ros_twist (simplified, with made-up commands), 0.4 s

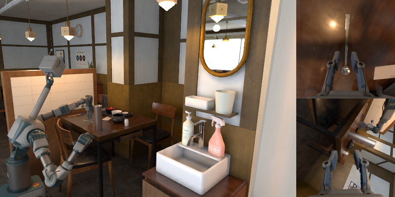R 456 -383 85, 52 80 -31, -17 45 88, 43. L 739 246 45, 0 0 -100, 91 41 0, 29. Base. Camera -193 -1904 728, 62 76 -20, 78 -63 1

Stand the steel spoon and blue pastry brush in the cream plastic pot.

right_twist: {linear: {x: -0.001, y: 0.002, z: 0.000}, angular: {x: 0.00, y: 0.00, z: 0.00}}
right_gripper: {position: 0.043}
left_twist: {linear: {x: 0.015, y: 0.007, z: -0.019}, angular: {x: 0.00, y: 0.00, z: 0.02}}
left_gripper: {position: 0.028}
cmd_vel: {linear: {x: 0.000, y: 0.000}, angular: {z: 0.000}}
